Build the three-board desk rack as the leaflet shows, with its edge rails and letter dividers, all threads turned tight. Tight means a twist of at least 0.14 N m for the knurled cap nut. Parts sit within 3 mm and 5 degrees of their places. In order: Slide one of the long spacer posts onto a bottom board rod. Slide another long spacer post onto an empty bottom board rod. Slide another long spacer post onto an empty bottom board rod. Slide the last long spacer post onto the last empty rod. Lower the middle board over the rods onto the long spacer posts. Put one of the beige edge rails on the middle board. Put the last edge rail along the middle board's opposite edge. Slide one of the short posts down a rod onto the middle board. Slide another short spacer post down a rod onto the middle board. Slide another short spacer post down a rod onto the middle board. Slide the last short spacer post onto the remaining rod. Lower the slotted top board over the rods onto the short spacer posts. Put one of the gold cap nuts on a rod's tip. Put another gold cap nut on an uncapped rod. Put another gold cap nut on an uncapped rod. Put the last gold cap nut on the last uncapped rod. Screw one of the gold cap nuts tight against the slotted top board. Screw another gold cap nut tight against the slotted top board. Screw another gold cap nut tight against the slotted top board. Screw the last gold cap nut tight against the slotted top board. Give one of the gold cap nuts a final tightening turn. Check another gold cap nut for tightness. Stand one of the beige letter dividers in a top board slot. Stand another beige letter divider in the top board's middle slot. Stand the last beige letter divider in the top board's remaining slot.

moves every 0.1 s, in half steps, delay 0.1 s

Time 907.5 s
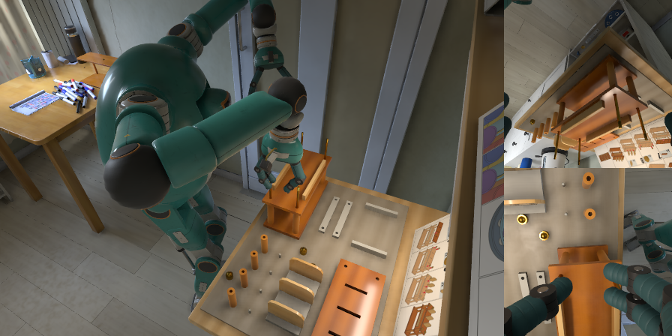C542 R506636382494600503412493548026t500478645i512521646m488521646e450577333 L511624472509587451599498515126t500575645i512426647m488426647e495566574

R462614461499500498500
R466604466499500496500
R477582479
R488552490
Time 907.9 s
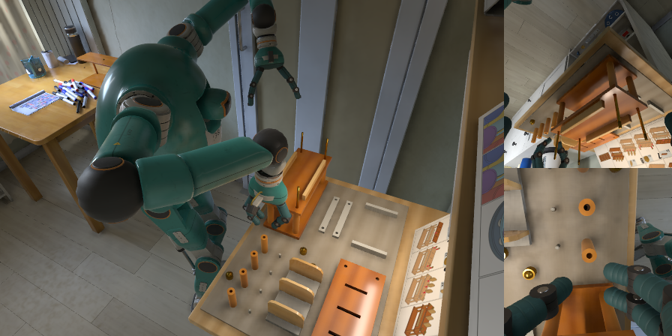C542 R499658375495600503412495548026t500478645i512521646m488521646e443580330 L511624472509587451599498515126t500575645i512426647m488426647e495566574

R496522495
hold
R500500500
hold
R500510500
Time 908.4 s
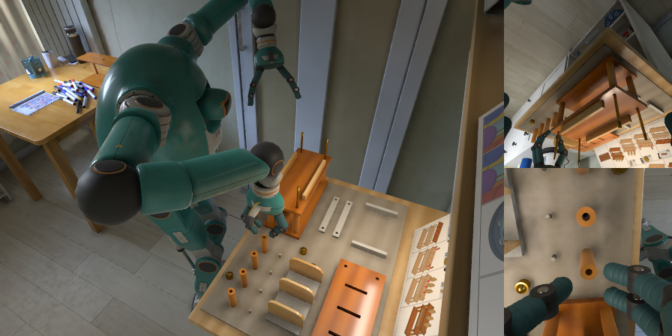C542 R498661375496600503412495548026t500478645i512521646m488521646e443580330 L511624472509587451599498515126t500575645i512426647m488426647e495566574

R500526500
R502536499
R502534499
R499526498
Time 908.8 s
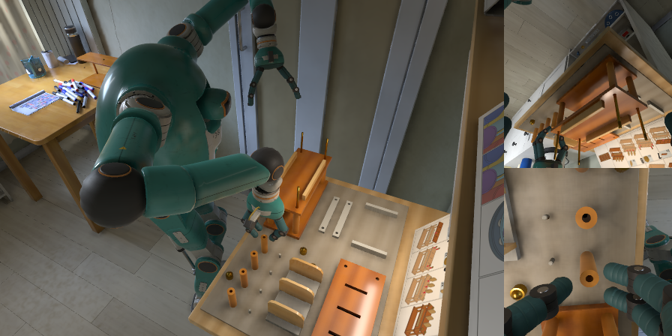C542 R499667375496600503412495548026t500478645i512521646m488521646e445583330 L511624472509587451599498515126t500575645i512426647m488426647e495566574

hold
hold
hold
Rt500504500i500496500m500496500
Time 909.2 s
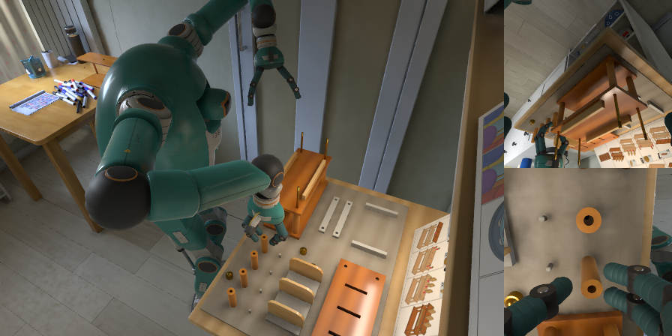C542 R498669374496600503412495548026t500478645i512521646m488521646e445583330 L511624472509587451599498515126t500575645i512426647m488426647e495566574

hold
Rt500504500i500496500
Rt500504500i500496500m500496500
Rt500504500i500496500m500496500
Rt500504500i500496500m500496500
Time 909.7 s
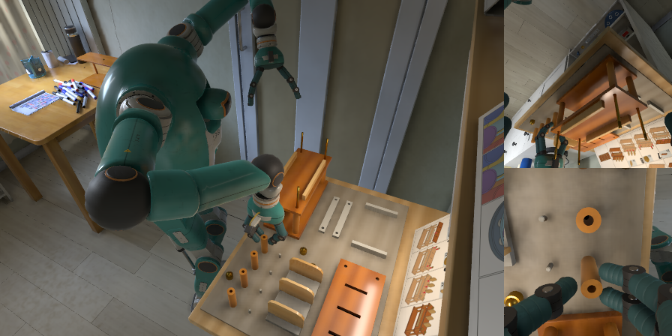C542 R498669374496600503412495548016t500483645i512516646m488516646e445583330 L511624472509587451599498515126t500575645i512426647m488426647e495566574

Rt500504500i500496500m500496500
Rt500504500i500495500m500496500
Rt500499500i500499500m500500501
Rt500506497i500496498m500496498
Rt500512494i500491496m500491496
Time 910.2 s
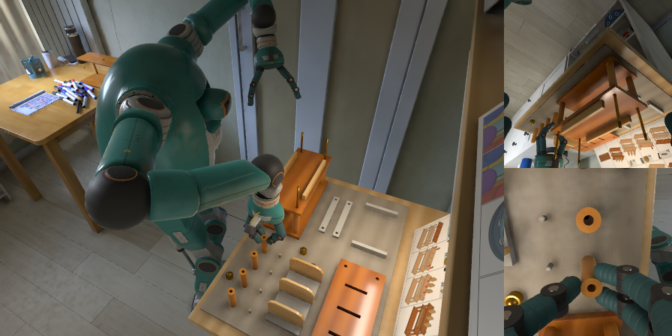C542 R498669374496600503412495548011t500486646i512513647m488514647e445583330 L511624472509587451599498515126t500575645i512426647m488426647e495566574

Rt500517492i500488495m500487494
R501488502t500515493m500489495
R501466502m500488495
R508438510
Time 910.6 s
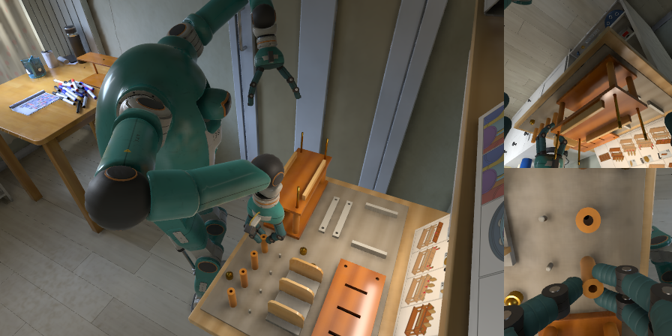C542 R498667375496600503412495548006t500488644i512512646m488512646e444582330 L511624472509587451599498515126t500575645i512426647m488426647e495566574

R520414524
R532400539e531480509
R536396544
R537396546
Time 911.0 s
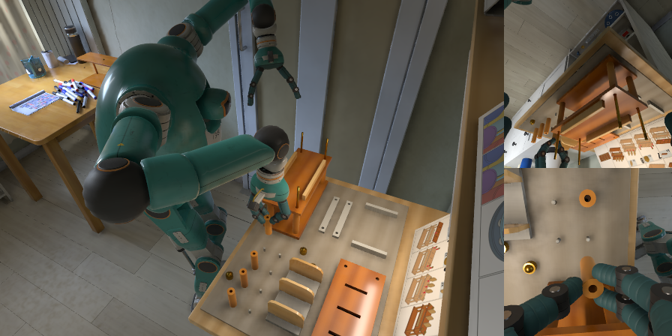C542 R503648380496600502412496548006t500488644i512512646m488512646e449578332 L511624472509587451599498515126t500575645i512426647m488426647e495566574

R537396546501500502500
R538394548
R539396547
R548410557e571472539
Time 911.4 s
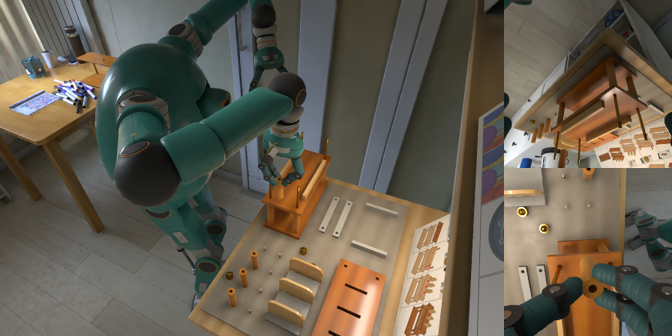C542 R511625390496600502412495548006t500488644i512512646m488512646e462574337 L511624472509587451599498515126t500575645i512426647m488426647e495566574

R560434571
R568462583
R573484590
R576496593
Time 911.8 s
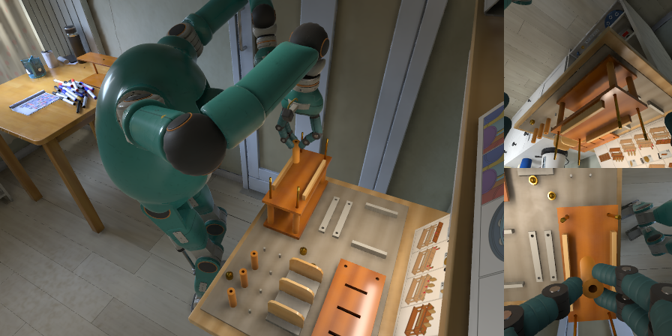C542 R524613406495600502412495548006t500488644i512512646m488512646e481570351 L511624472509587451599498515126t500575645i512426647m488426647e495566574

R578500592
R576504591
R575510589
R560524571
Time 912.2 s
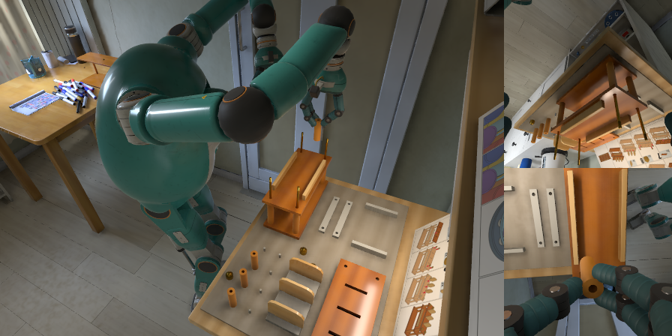C542 R540613426495600502412494548006t500488644i512512646m488512646e498571370 L511624472509587451599498515126t500575645i512426647m488426647e495566574

R535538542
R515536516
R503520503
hold
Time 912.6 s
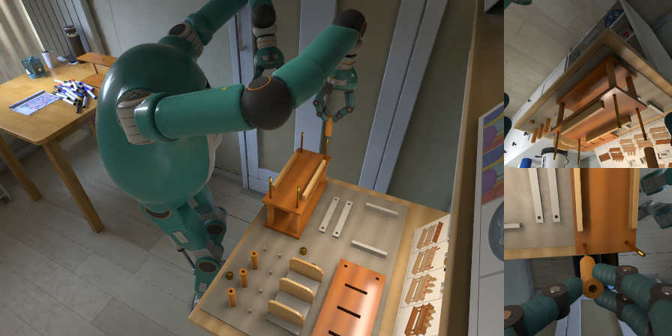C542 R546620434495600502412495548006t500488644i512512646m488512646e502574376 L511624472509587451599498515126t500575645i512426647m488426647e495566574

hold
hold
R502508499501500502500
R502516499500500506500
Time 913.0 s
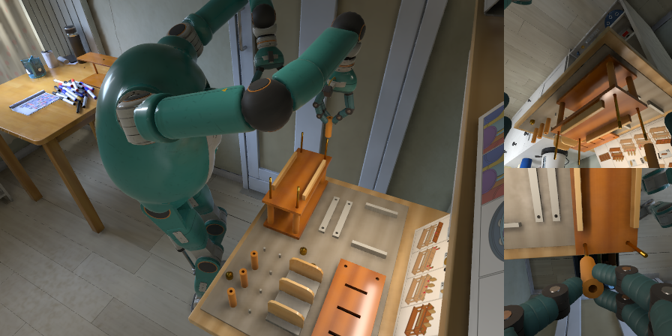C542 R546620434495600502412495548006t500488644i512512646m488512646e502574376 L511624472509587451599498515126t500575645i512426647m488426647e495566574

R502518499
R502516499
R500510500
hold
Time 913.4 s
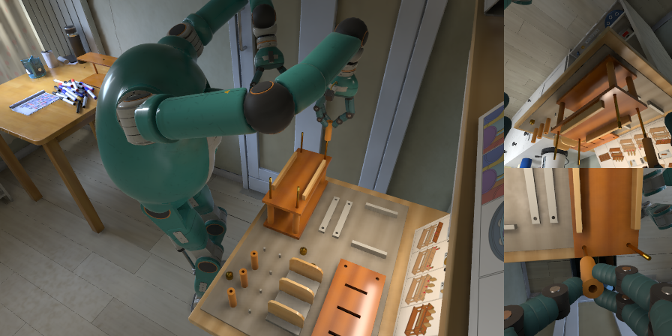C542 R547624434492600502413492548006t500488644i512512646m488512646e503576376 L511624472509587451599498515126t500575645i512426647m488426647e495566574

hold
hold
R500530500
R500558500
